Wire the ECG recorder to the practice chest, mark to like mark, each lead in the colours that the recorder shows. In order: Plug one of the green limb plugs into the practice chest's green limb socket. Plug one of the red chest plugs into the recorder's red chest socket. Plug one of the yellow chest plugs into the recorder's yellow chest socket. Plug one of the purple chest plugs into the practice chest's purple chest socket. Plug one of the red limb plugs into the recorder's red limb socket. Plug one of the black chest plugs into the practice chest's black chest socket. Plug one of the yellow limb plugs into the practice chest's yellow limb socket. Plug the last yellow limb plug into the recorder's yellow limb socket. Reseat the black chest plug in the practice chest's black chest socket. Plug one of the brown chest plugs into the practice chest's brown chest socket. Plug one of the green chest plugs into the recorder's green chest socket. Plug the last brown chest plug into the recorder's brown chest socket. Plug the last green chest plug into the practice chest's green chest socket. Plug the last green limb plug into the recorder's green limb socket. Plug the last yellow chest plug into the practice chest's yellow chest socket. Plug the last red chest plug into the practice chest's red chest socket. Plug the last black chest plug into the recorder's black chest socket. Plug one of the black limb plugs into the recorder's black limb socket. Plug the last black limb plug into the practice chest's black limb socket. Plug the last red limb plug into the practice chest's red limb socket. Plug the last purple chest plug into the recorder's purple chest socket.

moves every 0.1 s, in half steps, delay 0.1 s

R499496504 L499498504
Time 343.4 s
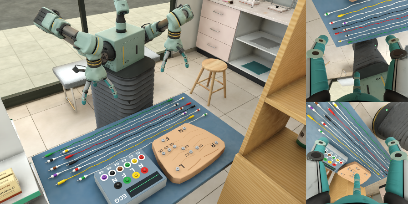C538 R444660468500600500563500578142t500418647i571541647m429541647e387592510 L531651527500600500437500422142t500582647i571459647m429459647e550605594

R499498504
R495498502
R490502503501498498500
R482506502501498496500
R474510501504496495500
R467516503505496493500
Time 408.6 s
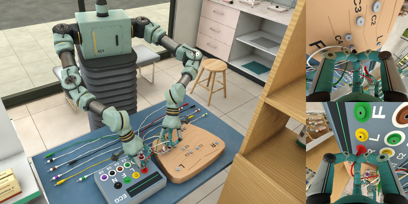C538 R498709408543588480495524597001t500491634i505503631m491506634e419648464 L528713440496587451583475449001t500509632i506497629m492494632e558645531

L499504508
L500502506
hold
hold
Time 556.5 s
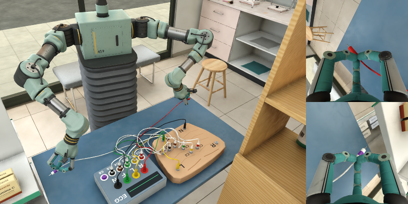C538 R405719408460586468414476544002t500491632i506504629m492506632e378628456 L561719539542585533522525406002t500509632i507496629m492494632e576627560

R542444491506524468500 L532450409469474514500
R544454492506526468500 L532458407466470515500
R544460492507526466500 L531466411466470515500
R544466492507526466500 L529472417466470515500
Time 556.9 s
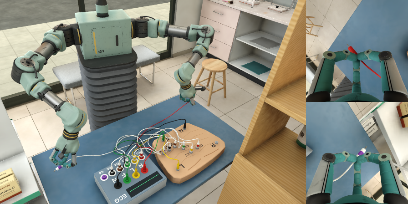C538 R413709406472593476417489555002t500491632i506504629m492506632e376624457 L566711523531592523534512407002t500509632i507496629m492494632e578623564

R544472492507526466500 L527478420467470513500
R543476493507526466500 L526480422465470512500
R543478493507524466500 L526482424465472512500
R542480493507524466500 L526482424464472514500e500510500
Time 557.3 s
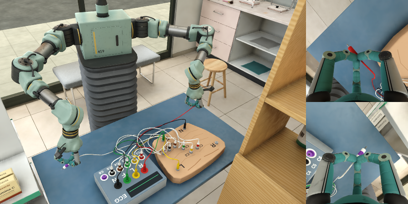C538 R422705405488598483426502567002t500491632i506504629m492506632e376625457 L570707508520598509550498414002t500509632i507496629m492494632e578624566

R544482492507526466500 L525484426466470515500e498512495
R544484492507526466500 L526486424466470515500e497512490
R546486492507526466500 L526488422466470515500
R546486492507524466500 L527490420464470514500
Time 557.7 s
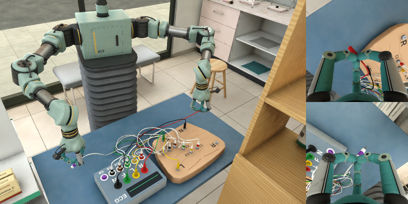C538 R430702403506599488439513578002t500491632i506504629m492506632e375627457 L575705494511599492565486426002t500509632i507496629m492494632e578626566

R548488493507524466500 L526488418464470514500
R551486490507526466500 L527488416465472512500
R555490492507526466500 L529490410467472513500
R559490491507526466500 L533494401467472513500t500495497i497501499m507506495
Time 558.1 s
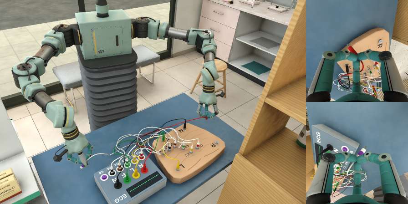C538 R439700401524597490455520587002t500491632i506504629m492506632e375631457 L580704479506596474579479442002t500509632i507496629m493494632e577630564

R564494491506524468500 L534496393467472513500
R569498489505522470500 L533502395474476511500i497502498m507506494
R571506489505518476500 L530508402480484507500t500493496i495503497m508507493
R559516491502512484500 L523516425t500494497i496502498m507507494
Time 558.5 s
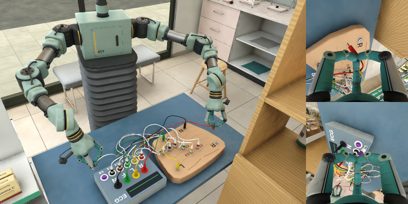C538 R451699399540591489472523593002t500491632i506504629m492506632e379636457 L586703461504590457589477460001t500509632i507496629m493494632e574636555

R541522495 L516520448i497502498m507506494
R520518499 L507514472498498499500
Li496502498m507507494
hold
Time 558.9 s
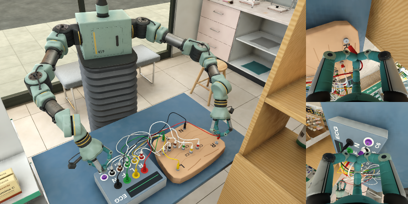C538 R460703397546588488479523595002t500491632i506504629m492506632e386640457 L589707450504588454590477464001t500508632i506496629m493493633e569640545

hold
L499496504t500494496
hold
hold
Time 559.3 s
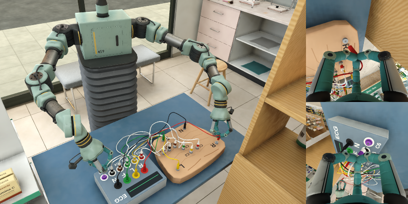C538 R460703397546588488479524595002t500491632i506504629m492506632e386640457 L589707449505588453590476464001t500508632i506496630m493493633e568640544

hold
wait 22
R493504502 L497502503
R491510501 L497508503
R495514502 L493512502
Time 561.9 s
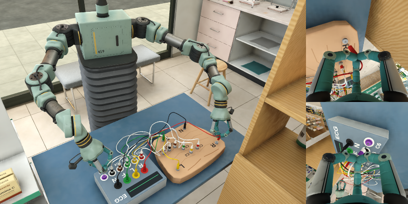C538 R460703397546588488479524595002t500491632i506504629m492506632e386641457 L590707449505588453590476464001t500508632i506496630m493493633e568640544

R500512504 L491512496
R506512507 L489510496
R506510507 L491508494
R506508507 L493506497
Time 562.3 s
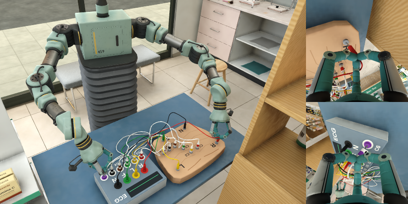C538 R460706397546588488479524595002t500491632i506504629m492506632e387642458 L589710449505588453590476464001t500508632i506496630m493493633e568642543

R502506507 L494506500
R495506502 L498506506
R489506500t500506497i496498498m508494494 L502504512
R487504499t500507496i495497497m509493493 L503500514
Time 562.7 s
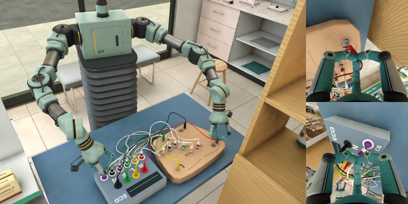C538 R461707398546588488479524595001t500491632i506504629m492506632e387643458 L588711448505588453590476464001t500508632i506496630m493493633e567642542

R487502501t500507495i494496496m510493492 L504500517t500493496i495503497m509508493
R483502504t500508495m511492492 L503500519t500492495i494503496m510508492
R481502503 L503500520t500491494i493504495m511509490
R479500505i494496496 L501500524
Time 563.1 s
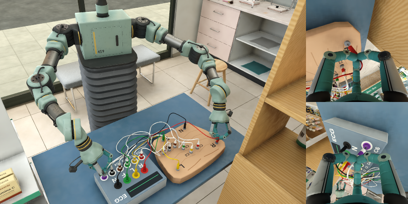C538 R459707397546588488479524595001t500491632i506503629m492506632e386643458 L589711450505588453590476464001t500508633i506496630m493494633e568642544

R479500505 L501500524
R481500503 L500502522
L500502515
R492502503 L500502511
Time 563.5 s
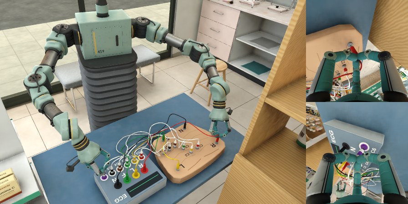C538 R456707397546588488479524595001t500491632i505503630m492506633e383643458 L589711453505588453590476465001t500508633i506497630m493493633e570642548

hold
hold
hold
hold
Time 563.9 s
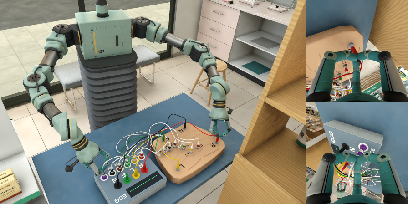C538 R456707397546588488479524595001t500491632i505503630m492506633e383643458 L590711454505588453590476465001t500508633i506496630m493493633e570642549

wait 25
R497508503 L499508504
R497514503 L499514504
R497520503 L499520504
R496526505 L499522502
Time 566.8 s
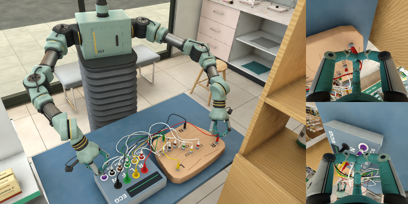C538 R456707397546588488479524595001t500491632i505503630m492506633e383643458 L590711454505588453590476465001t500508633i506496630m492493633e570642548

R496526505 L499528504
R496530505 L498532506
R497532503 L498532506
R497534501 L500532504
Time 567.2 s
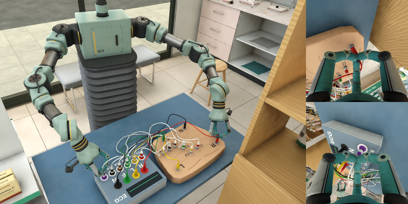C538 R456709398547587487479525595001t500491632i505503630m491506633e384645458 L590712454505588452590476465001t500509632i505496630m492493633e569643548

L499526502
R495522502 L499524504
R496512500 L499512504
R496502500 L499502504
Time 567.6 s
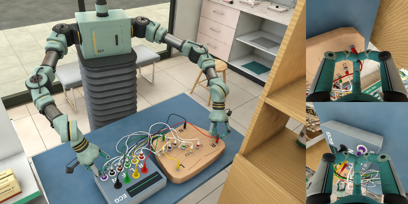C538 R456710398547587488479525595001t500491632i505503629m491506632e385645458 L590714454505587452590476465001t500509632i505497629m492493633e569644547

R496500500 L499500504
hold
R495500502
hold
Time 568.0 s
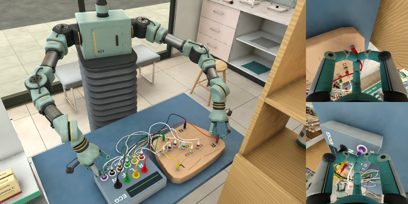C538 R456710398546588488479524595001t500491632i505504630m491506633e384645458 L590713454505588453590476465001t500509632i506496630m492493633e569643548

hold
R495498502i494496495 L499498504m512509491
R495496502t500504496i498498497m507494494 L499496504t500495496i498502497m508506493
R495494502t500497499i505502501m499499498 L499494504t500503499i505498501m499501498
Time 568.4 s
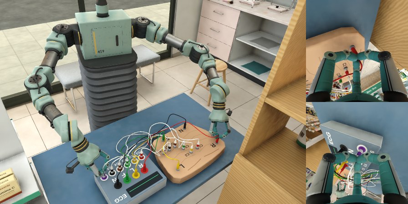C538 R456710398546588488479524595001t500491633i505504630m491506633e384645458 L590713454505588453590476465001t500508633i506496630m492493633e570643548

R495492502t500492500i510505502m494502499 L498492506t500509500i509495502m493498499
R492486503t500491501i510505503m493503500 L497486507t500510501i509495503m492498500
R490480505m493503500 L496478511t500507501m492497501
R484474509i503502501m496502500 L493472517i503498501m494498501
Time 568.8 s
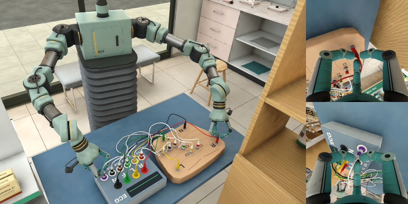C538 R455709397546588488479524595017t500483633i514508632m486508632e383644458 L590712454505588453590476465016t500517633i513492632m487492632e570643549

R477466510m499500501 L493464523m495498501
R469456514m500500501 L489454532
R460446519 L486446542t500499500
R448440527 L482438557m501500500
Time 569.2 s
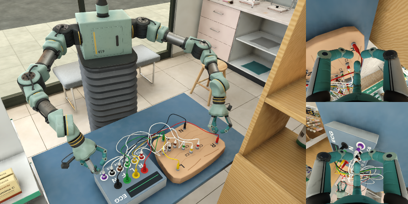C538 R451703399546588488479524595021t500481633i515509632m484509633e378641458 L589706458505588453590476465022t500519633i515491632m482490633e573640553

R439434536t500496500i504502501m497502500 L477436568t500504500i504498500m498498500
R435436545t500488500i511506501m490506500 L472436577t500514501i512493500m491494500
R435440552t500486501i512507501m488507501 L467440577t500514501i513493501m490494501
R440452549t500490501 L467450573e515472566
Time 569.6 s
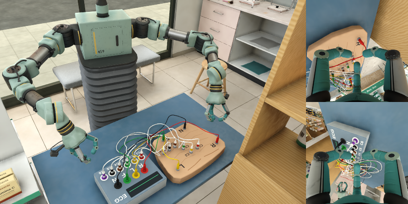C538 R441692405546588488479524595034t500474633i522512633m479512633e364635460 L585696470505588453590476465036t500527634i522487633m477487633e577634566

R447460546 L469460563e510476556
R459470538 L474470550e507482543
R469478531i501501500 L478478539e503490529
R481486521 L486486525e502492512
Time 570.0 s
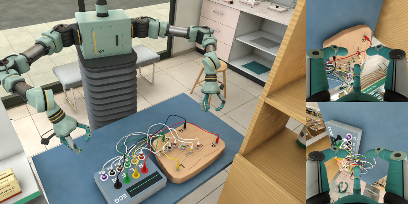C538 R433686412546588488479524595049t500467634i528516634m472516634e352631464 L581690480505588453590476465049t500533634i529484633m472484634e580629577

Le500498504
hold
hold
hold
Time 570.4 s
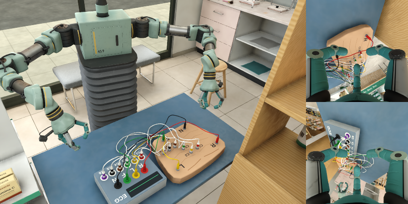C538 R431685414546588488479524595050t500467634i528517634m472516634e349630465 L579689482505588453590476465049t500533634i529484633m472484634e580628580

hold
hold
hold
hold
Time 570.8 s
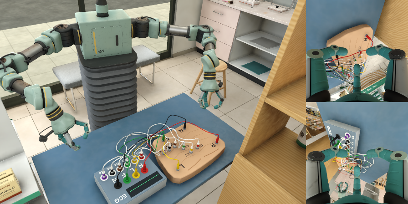C538 R431685414546588488479524595050t500467634i528517634m472516634e349630465 L579689482505588453590476465049t500533634i529484633m472484634e580628580

hold
hold
hold
hold
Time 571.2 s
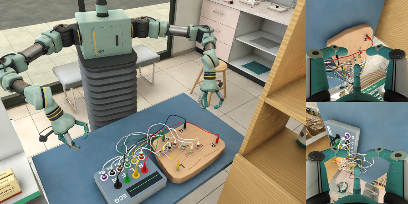C538 R431685414546588488479524595050t500467634i528517634m472516634e349630465 L579689482505588453590476465049t500533634i529484633m472484634e580628580

done
